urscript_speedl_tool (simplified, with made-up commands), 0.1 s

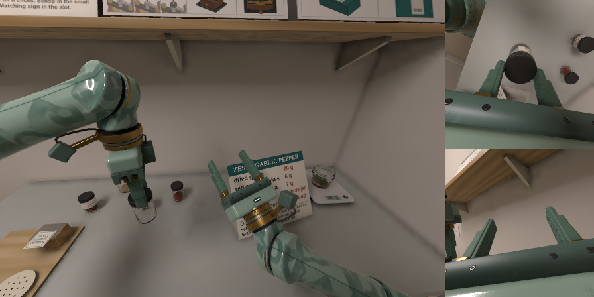R 14 211 325, -46 -52 72, 84 0 54, 78. L -178 253 265, 1 100 0, -40 0 92, 46. Base. Camera 507, 0 48 88, 100 0 0

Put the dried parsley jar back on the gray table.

right: speedl(in_tool([0.000, 0.000, 0.000, 0.00, 0.00, 0.00]), a=5)
right: rq_move(74)
left: speedl(in_tool([0.000, 0.000, 0.000, 0.00, 0.00, 0.00]), a=5)
left: rq_move(170)
set_base([-0.005, 0.019, 0.04])
